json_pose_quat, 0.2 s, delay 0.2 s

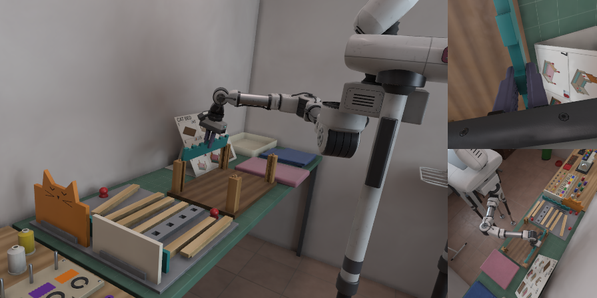R 795 -162 943, 19 0 -98, 98 0 19, 12. Base. Camera 96 1020 1318, 45 -85 -27, -87 -49 10
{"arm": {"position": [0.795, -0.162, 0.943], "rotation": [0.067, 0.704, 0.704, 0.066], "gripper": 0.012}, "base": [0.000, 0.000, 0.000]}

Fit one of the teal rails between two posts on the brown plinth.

{"arm": {"position": [0.804, -0.162, 0.909], "rotation": [-0.001, 0.707, 0.707, 0.001], "gripper": 0.000}}
